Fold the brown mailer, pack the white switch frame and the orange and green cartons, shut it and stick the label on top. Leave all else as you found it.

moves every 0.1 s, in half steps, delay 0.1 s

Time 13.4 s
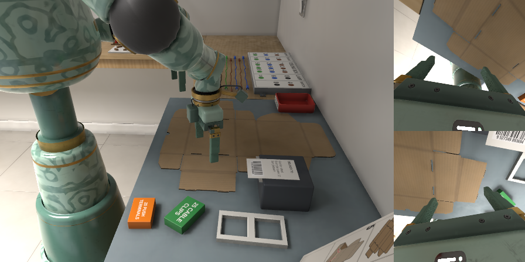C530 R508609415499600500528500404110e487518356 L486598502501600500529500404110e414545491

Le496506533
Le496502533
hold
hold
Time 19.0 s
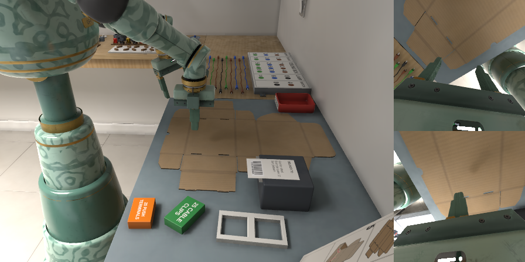C530 R500613448499600503600501491000e460516403 L487601492523597505416522451081e420545538

L481506495511558489494
L481506495510558491500
L482506496508554490500
L488502498505532493500
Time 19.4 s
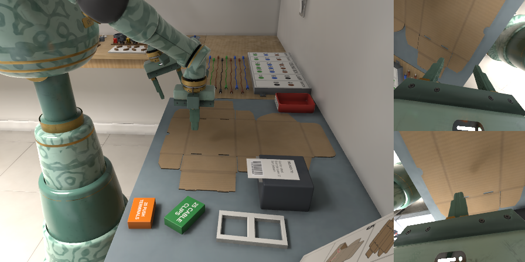C530 R500613448499600503600501491000e460516403 L483602491531595501406531488070e421542547

L496500499501510498500
hold
L500500500
hold
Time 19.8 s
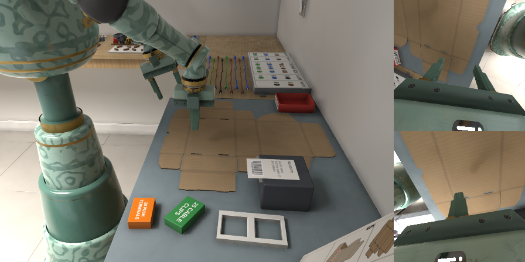C530 R500613448499600503600501491000e460516403 L481603490534594497406534508070e422540551

L499498502
Re505502491 Le505504504
R500498500e508504486 L500498500e504512506
Re509508482 Le503518503
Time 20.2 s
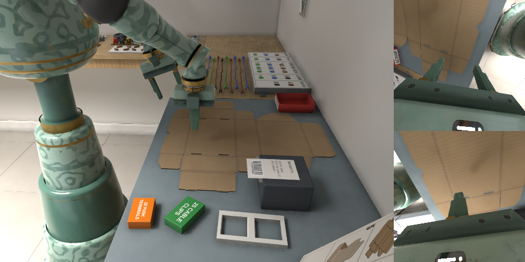C530 R500613448499600503600501491000e461516403 L481603491534594497406534508070e422541551

R498498499e510508480 Le501520503
Re511510481 Le501524503
R500498500e512512479 L500498500e499528502
R500498500e515514478 Le499534502
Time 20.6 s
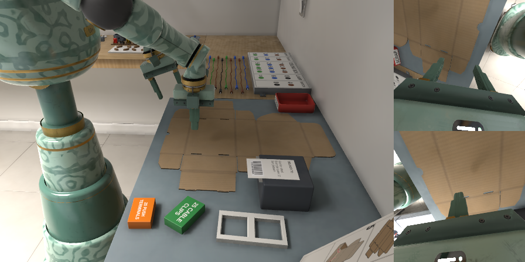C530 R500613448499600503600501491000e463518399 L481603491534594497406534508070e422545552

Re515514478 Le501536503
Re515516478 Le502538501
Re515518478 L500498500e503540499
Re515518478 Le503544497
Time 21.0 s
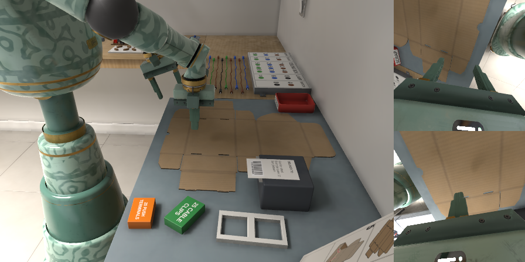C530 R500613448499600503600501491000e466522394 L481603491534594497406534508070e423553552

R498498499500500500500e514518480 Le504544495
Re513516482 Le504544495
R500498500e515516484 Le505544493
Re514518486 Le504546491
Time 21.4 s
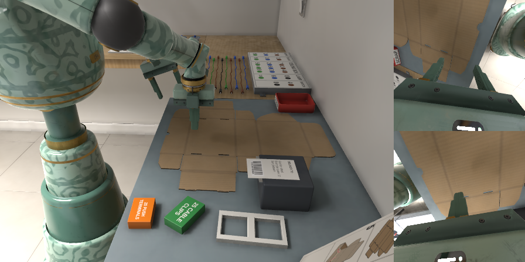C530 R500613448499600503600501491000e469525389 L481602491534594497406534508070e423562552

Re514518486 Le504546489
Re513518488 Le505546487
Re513518488 Le506548485
Re512516490 Le505548481
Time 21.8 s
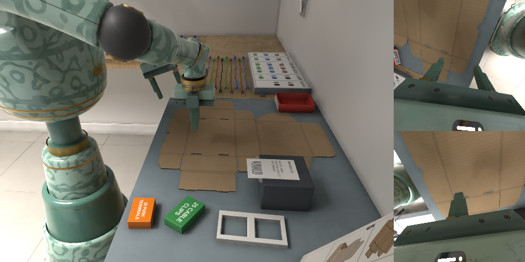C530 R500612448499600503600501491000e472529386 L481603491534594497406534508070e424572550

R500500500e512514492 Le504542482
Re508512495 Le504534484
R498502499e506510496 L501502498e501528485
Re506508496 Le500522487
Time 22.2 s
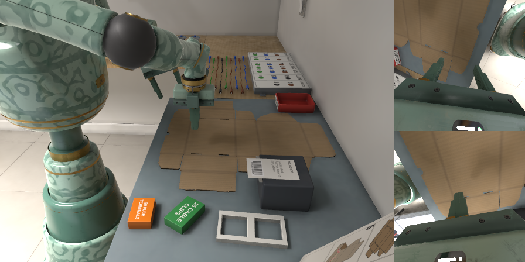C530 R500613448499600503600501491000e474532384 L481603490534594497406534508070e425581546

hold
Re503504499 Le500510496
hold
hold
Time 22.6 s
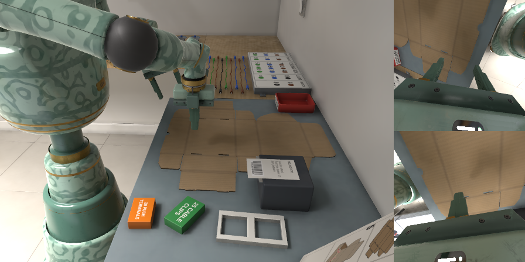C530 R500613448499600503600501491000e475533383 L481603490534594497406534508070e425585544

R500500500
hold
hold
Re498508499
Re487536495
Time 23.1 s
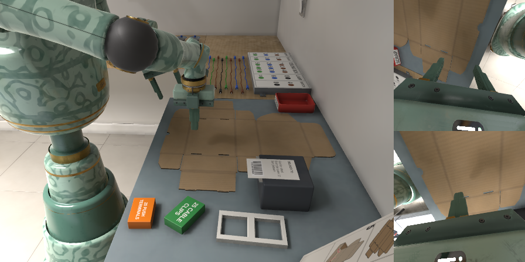C530 R500613448499600503600501491000e475533383 L481603490534594497406534508070e425585544

Re475564493
R500500500e469574497
Re464576504
Re460574511
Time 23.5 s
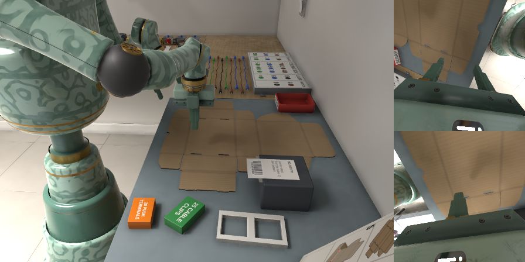C530 R500613448499600503600502491000e471545382 L481603490534594497406534508070e425585544

R500500500e459572519
Re456570526
R500500500499500497500e453566534
R500500500e453560540
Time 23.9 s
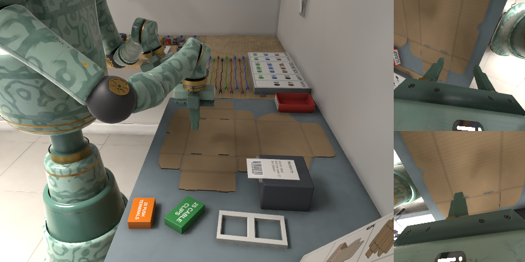C530 R500613448499600503600502491000e462560386 L481603490534594497406534508070e425585544

Re452556548
Re450552558
R500500500e449544566
Re459532559
